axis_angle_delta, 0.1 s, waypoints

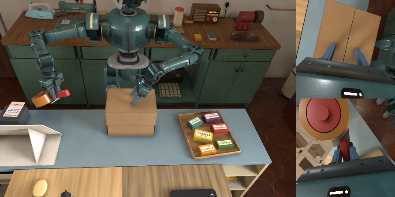R 472 -386 191, 18 7 -98, -83 55 -11, 22. L 511 18 209, 2 -51 -86, -100 -1 -1, 58. Base. Camera 1386 -13 1056, -71 9 -69, 7 100 6

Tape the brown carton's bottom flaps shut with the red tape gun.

right position: 0.4 -2.3 4.6; rotation: 0.62 -0.41 -0.67 18.5; gripper: 0.1
left position: 0.0 0.0 -0.8; rotation: 0.65 0.50 -0.57 0.5; gripper: 5.7
base: 0.0 0.0 0.0
